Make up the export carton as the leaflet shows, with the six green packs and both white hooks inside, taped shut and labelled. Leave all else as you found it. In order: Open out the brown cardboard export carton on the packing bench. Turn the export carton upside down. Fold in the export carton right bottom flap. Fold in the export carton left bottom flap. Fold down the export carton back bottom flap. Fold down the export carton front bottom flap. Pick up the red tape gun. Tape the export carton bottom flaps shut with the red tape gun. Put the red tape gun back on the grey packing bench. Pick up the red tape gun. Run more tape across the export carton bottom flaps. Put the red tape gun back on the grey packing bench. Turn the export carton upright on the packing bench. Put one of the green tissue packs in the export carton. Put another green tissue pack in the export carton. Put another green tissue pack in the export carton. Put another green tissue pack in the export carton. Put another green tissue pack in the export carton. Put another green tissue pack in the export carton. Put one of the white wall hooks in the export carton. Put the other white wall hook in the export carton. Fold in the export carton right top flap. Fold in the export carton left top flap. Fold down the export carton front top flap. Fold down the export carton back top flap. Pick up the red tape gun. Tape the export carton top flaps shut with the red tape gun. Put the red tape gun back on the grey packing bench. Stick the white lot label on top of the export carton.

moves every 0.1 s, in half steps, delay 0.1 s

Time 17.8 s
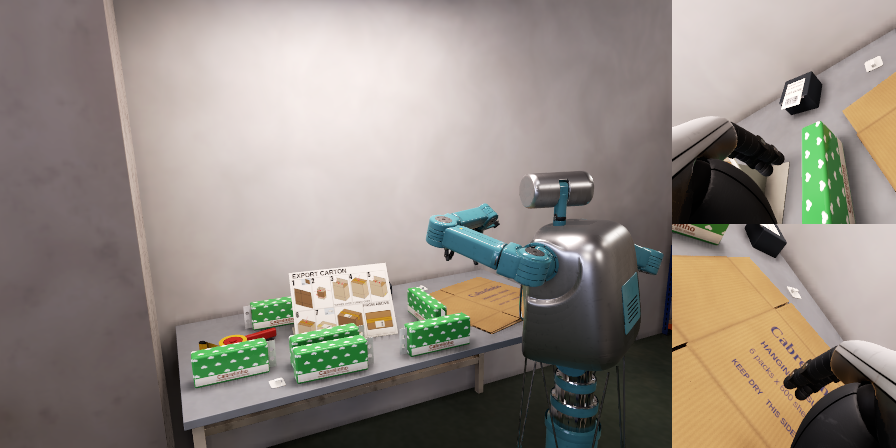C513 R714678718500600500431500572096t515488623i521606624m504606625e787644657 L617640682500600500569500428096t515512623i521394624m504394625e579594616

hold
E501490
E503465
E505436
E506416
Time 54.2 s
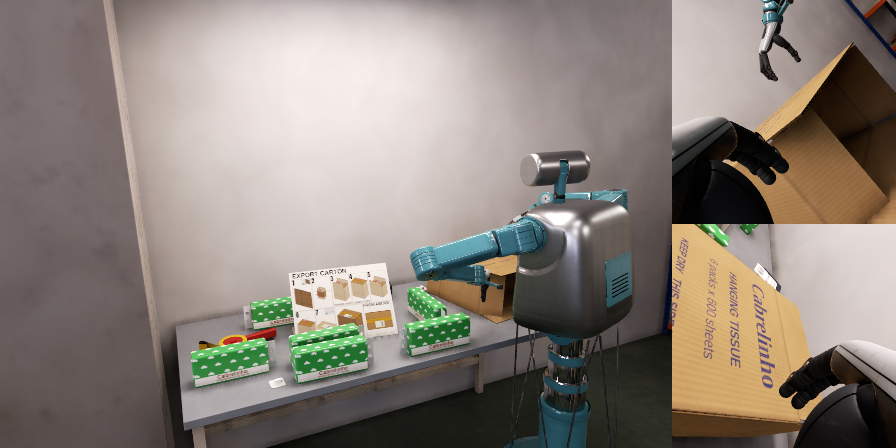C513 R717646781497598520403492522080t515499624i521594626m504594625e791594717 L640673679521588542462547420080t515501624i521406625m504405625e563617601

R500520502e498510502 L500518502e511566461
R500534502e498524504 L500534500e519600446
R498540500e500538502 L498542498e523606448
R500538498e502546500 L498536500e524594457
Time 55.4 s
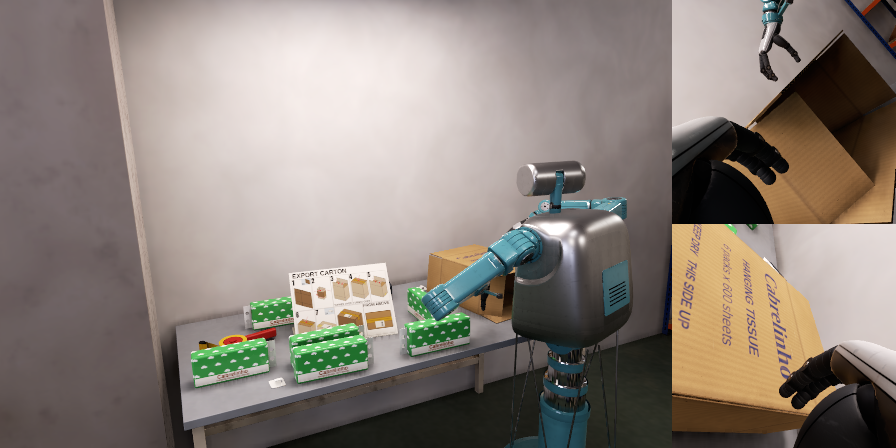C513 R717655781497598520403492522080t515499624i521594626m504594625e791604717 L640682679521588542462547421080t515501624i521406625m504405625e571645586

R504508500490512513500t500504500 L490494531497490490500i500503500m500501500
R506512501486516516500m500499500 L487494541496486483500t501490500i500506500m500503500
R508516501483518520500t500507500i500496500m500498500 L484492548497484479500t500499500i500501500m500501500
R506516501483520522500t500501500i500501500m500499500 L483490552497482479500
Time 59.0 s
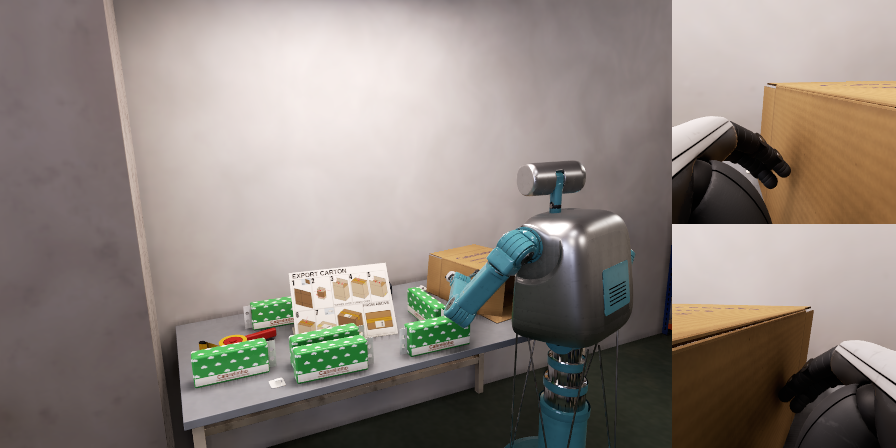C513 R711688776425566494466470589069t513505624i519590626m504589625e788654695 L633688738552566554548530418070t511496624i521411625m504410625e598669623

Rt504499500 L513504506500498498500t507499501
Lt509499501
Rt506498500i503499500 Lt510498501
Ri504499500 Lt512498501
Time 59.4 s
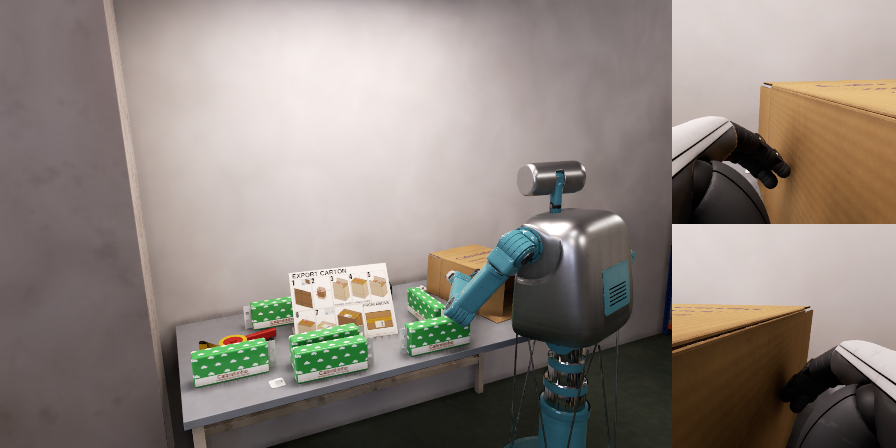C513 R710688775425566494466470589069t512505624i519590625m504589625e787654695 L633688738551567554548529417071t509497623i521411625m504410625e598669623

R491498495t507498501 L514502504t513497501i500499500
R491484493496498500500t508498501i504498500 L516488502499498496500t514497501
R493466491492498497500i505498500 L516470500497498494500t515497502i500499501
R496444487487498494500t509498500 L519440496491498491500t516497502
R498428484479498493500e544396536 L521420493481496488500t517496501
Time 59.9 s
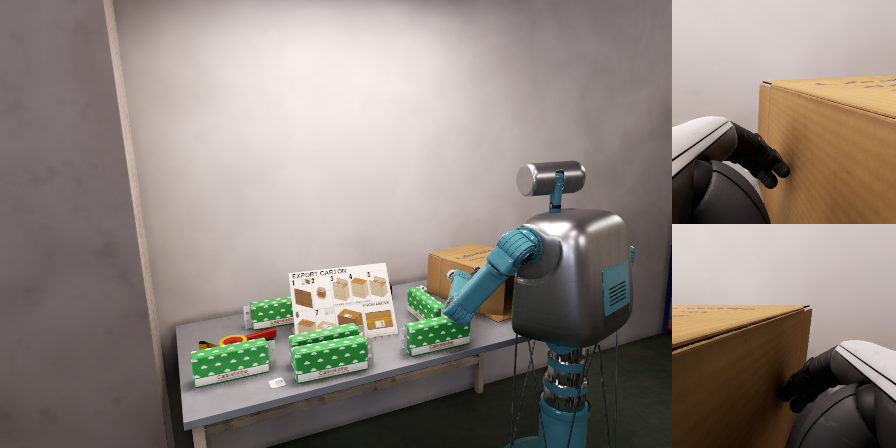C513 R711685775427567492465473590070t512505625i520589625m504589625e790649697 L634686738552568552548527417072t509497624i520411625m504410625e597668624

R498422480473496491500t509498500 L524414487474496483500t510496501i501502500m500501500
R497424477467496486500 L526416485470496480500t507491501i500506500m500503500
R497426475466496484500i503499501 L526420483468496480500t507484501i500510500m500505500e488462551
R497430477464496485500t509499500 L527426481468496480500t508482500i501511500m500505500
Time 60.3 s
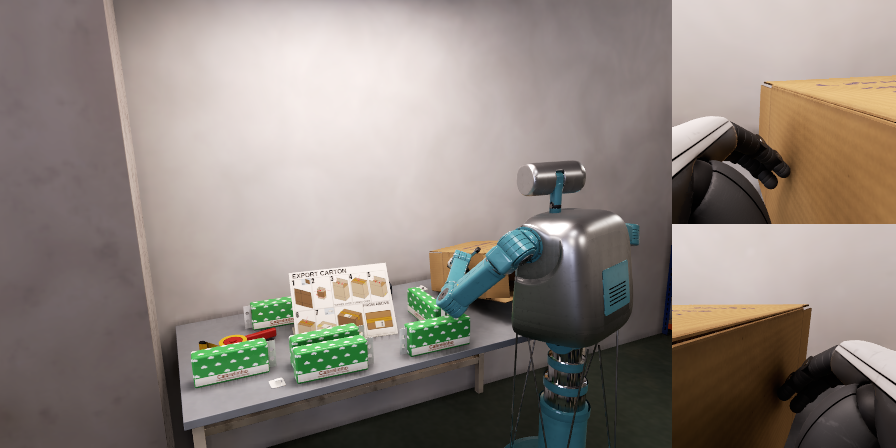C513 R713669772433571479463493593070t514504624i522589625m504589625e798627704 L636670734557571540552507415071t507497624i520411626m504411625e593662630

R497436477464496485500i503498501 L527432481466498480500t510486501i501509500
R499440478466494484500t507498500 L527438481466498480500t510493501i502504500m501500500
R499444478466494484500 L527442481468498480500t510500501i502501500m500498500
R497448479464496483500 L526446483468498480500t510503501i502499500m500497500e497452544
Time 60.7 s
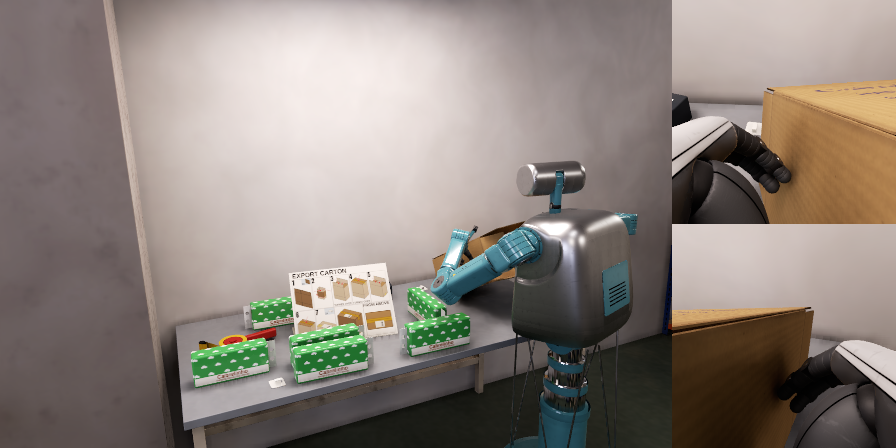C513 R715656769442571460463521590070t516505624i521590625m504589625e797618709 L639656729566571524553479418055t505486624i519416626m504416625e591653640

R497454479464496483500 L526452483468498480500t510505501i502498500e489444539
R497460477466494484500t506497500i502497500 L524458483468498480500t510505501i502497500m500498500e490444533
R497468477466494484500i502496500 L524466483468498480500t510506501i502496500e493452527
R497476477466496484500 L524476483468498480500e493456521
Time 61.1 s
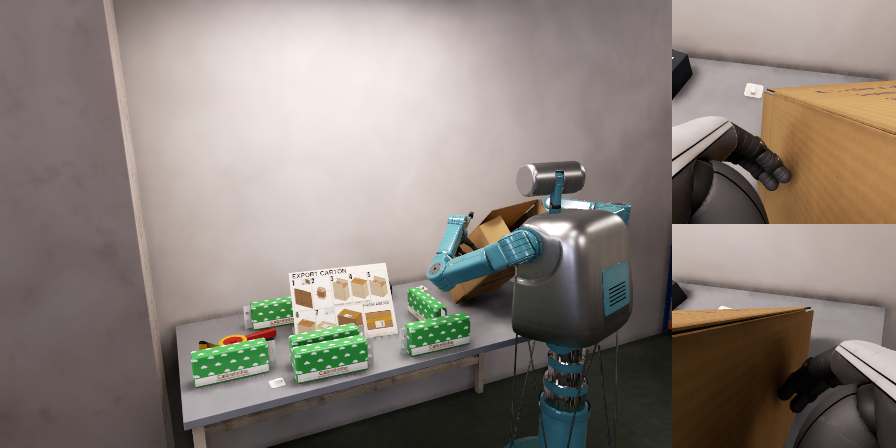C513 R717646765452565442466547581070t516505624i521590625m504589625e793608716 L642646724575565509550453427058t505487624i519416625m504413625e588642647

R497482479466496484500t505498500 L524482483466498480500t511506501i502496500m500499500e496462518
R497484479466496484500 L524484483466498480500e496464516
R499492478466496482500 L524490483466498480500t511506501m500499500e499472512
R497498477466496482500i504497501 L522498483468496480500e503486510
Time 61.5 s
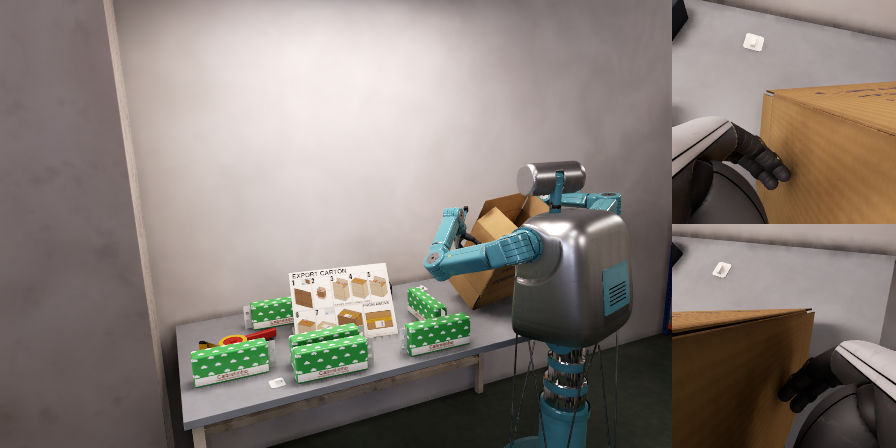C513 R719642762461555426472570566071t516503624i520589625m504589625e786598722 L645642720583555495543430443061t504489623i519415625m504412625e586634650

R497506479466496484500t505499500 L522508483468496480500e501492506
R497514479466496484500 L522514483468496478500i502497500e501496504
R497518479470496484500 L522516485468496480500
R497520479473498487500 L520520484472498482500
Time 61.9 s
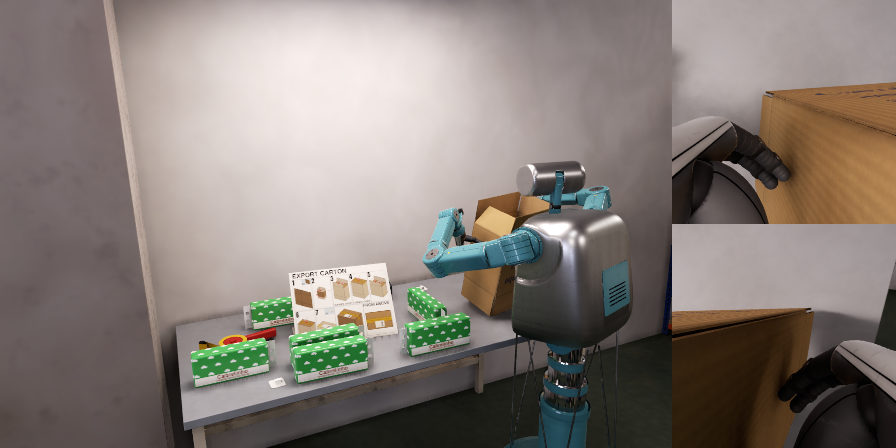C513 R721643758470540413483587546070t515504624i520590626m504589625e778593728 L647643715590540485532413462062t504490623i519414625m504411625e585632651

R494522483479498489500 L520522488479498487500
R494522487485498494500i504496500 L517524494487498490500
R491522489492498499500 L514524498493498493500
R491520489496498500500 L512522499
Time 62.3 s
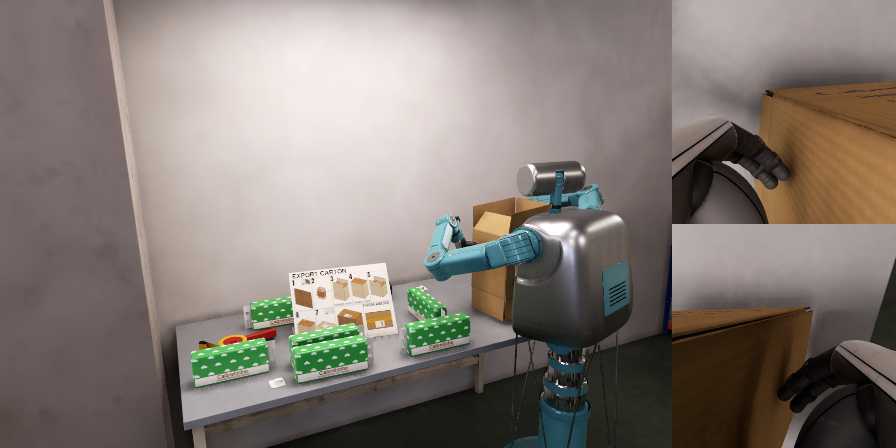C513 R722648756474529408491594532070t515504624i521590626m504589625e772593732 L649648712594529481524406477063t504490623i519414625m504411625e587635650

R491516491 L512516501498498498500
R489510493498500502500i504495501 L512510501
L512506501498500498500
Rt505501501
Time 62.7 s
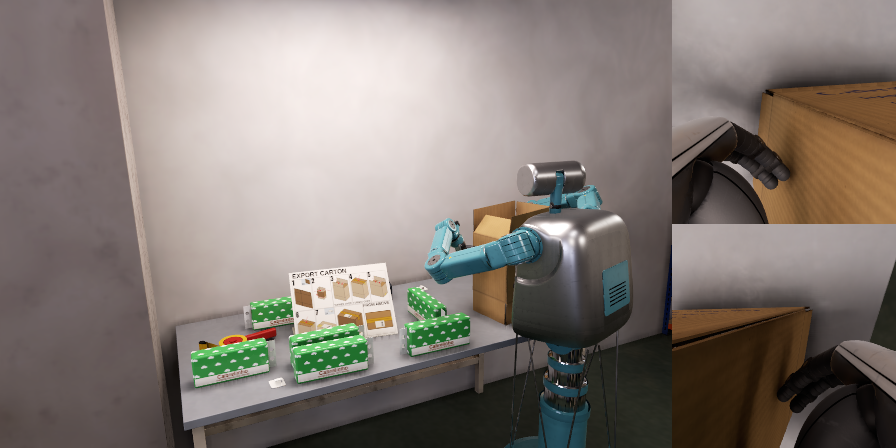C513 R722652756475528407493595531071t515502624i521588625m504589625e771594732 L649652712594527481523405478065t504493623i519414625m504411625e587637649

Ri503499501
Rt506503500i503500500 L512500503
Rt506499500i504505500m500504500 Lt510501501
R493500495t506498500i504506500 L508500501t510502501i502496500m500498500
R498500498i504507500 L502500498t509504501i502494500m500497500
